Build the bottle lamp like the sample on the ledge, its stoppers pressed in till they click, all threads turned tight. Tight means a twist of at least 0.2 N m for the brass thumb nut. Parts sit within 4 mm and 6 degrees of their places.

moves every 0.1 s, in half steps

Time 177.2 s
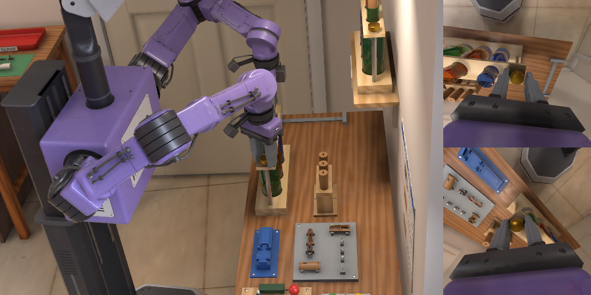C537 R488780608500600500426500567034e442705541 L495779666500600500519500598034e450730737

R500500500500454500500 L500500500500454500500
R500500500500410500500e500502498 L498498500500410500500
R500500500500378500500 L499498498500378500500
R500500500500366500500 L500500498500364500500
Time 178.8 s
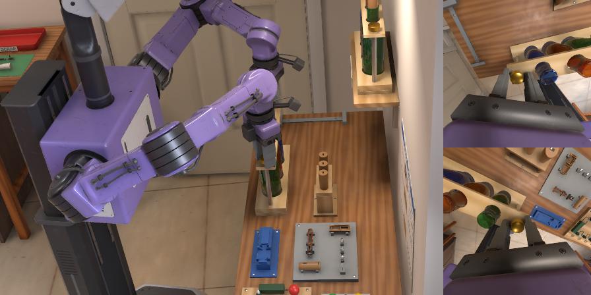C537 R489780608500600500557500418034e444710538 L495779666500600500459500409034e451733737

R498500500500362500500 L500500500500360500500
R500498500500362500500 L500500500500360500500
R500500500500362500500 L500500500502362500500
R500500500500360500500 L500498498502362500500
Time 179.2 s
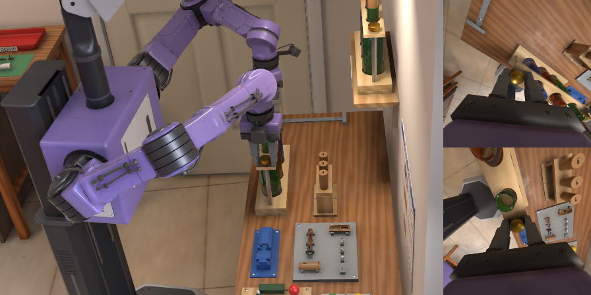C537 R488780608500600500599500486034e445710537 L495779666500600500540500408034e451734737

R500500500500360500500 L500498498500362500500
R500500500500360500500 L500500500500360500500e498496501
R500500500500362500500 L500500500500360500500
R500500500500362500500 L500500500500362500500
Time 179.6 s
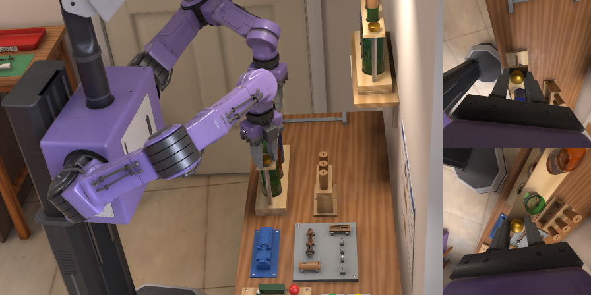C537 R488780608500600500577500564034e445711537 L495779666500600500595500467034e451734737

R500500500500362500500 L498500500500362500500
R500500500500360500500 L500500500500362500500
R500500500500360500500 L500500500500360502500
R500500500500368498500 L500500500500368500500
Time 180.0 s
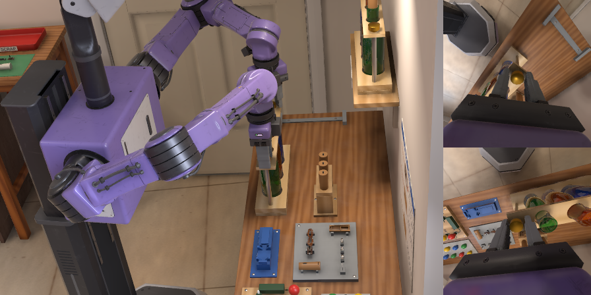C537 R488780608500600500505500600034e446712537 L495779666500600500588500547034e451734737

R500500500500406500500 L500500500500406500500
hold
R498498500500484500500
hold
